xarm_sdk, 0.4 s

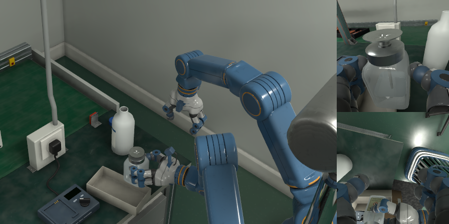R 531 -262 193, 0 0 -100, -99 -17 0, 66, tips 0 -45 115, 15 44 117, -16 44 117. L 534 -82 124, 95 28 -14, 28 -96 -3, 54, tips 0 32 115, 15 -44 117, -15 -46 117. Camera -183 787 1303, 45 -61 -65, -76 -65 8
right.set_servo_cartesian([531.1, -261.7, 192.6, 179.9, -0.2, -80.3])
right.set_gripper_position(489)
right.move_thumb(0.0, -44.7, 115.5)
right.move_index(15.2, 43.6, 117.3)
right.move_middle(-15.5, 43.9, 117.1)
left.set_servo_cartesian([533.6, -82.1, 123.8, -169.4, -81.7, 5.5])
left.set_gripper_position(403)
left.move_thumb(0.0, 32.2, 115.2)
left.move_index(15.4, -43.9, 117.3)
left.move_middle(-14.8, -45.6, 117.2)

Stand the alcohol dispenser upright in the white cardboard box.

right.set_servo_cartesian([531.1, -261.9, 192.6, 180.0, -0.2, -80.3])
right.set_gripper_position(494)
right.move_thumb(0.0, -45.6, 115.5)
right.move_index(15.3, 43.9, 117.3)
right.move_middle(-15.6, 43.7, 117.1)
left.set_servo_cartesian([524.4, -41.4, 88.8, -169.4, -81.7, 6.5])
left.set_gripper_position(292)
left.move_thumb(0.0, 13.5, 107.2)
left.move_index(13.6, -25.6, 114.0)
left.move_middle(-12.2, -28.4, 114.3)
